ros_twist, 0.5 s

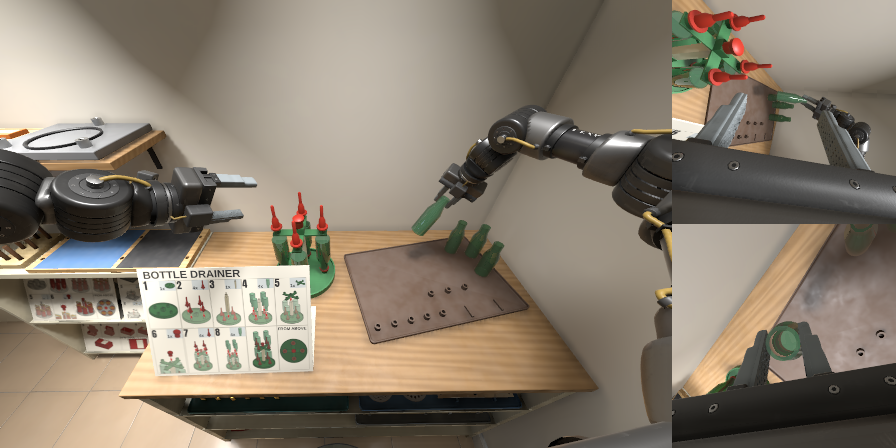R 685 -445 293, 40 9 -91, -61 -72 -34, 30. L 546 115 449, 58 -71 -41, -3 -52 86, 76. Base. Head -9 40. Camera 134 -13 711, 75 -12 -65, -15 -99 0

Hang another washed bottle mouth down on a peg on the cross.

right_twist: {linear: {x: -0.080, y: 0.166, z: 0.100}, angular: {x: 0.73, y: 0.00, z: 0.01}}
right_gripper: {position: 0.000}
left_twist: {linear: {x: 0.009, y: -0.174, z: -0.073}, angular: {x: -0.71, y: -0.15, z: 0.10}}
left_gripper: {position: 0.076}
cmd_vel: {linear: {x: 0.000, y: 0.000}, angular: {z: 0.000}}
head: {pan: 0.00, tilt: 0.00}
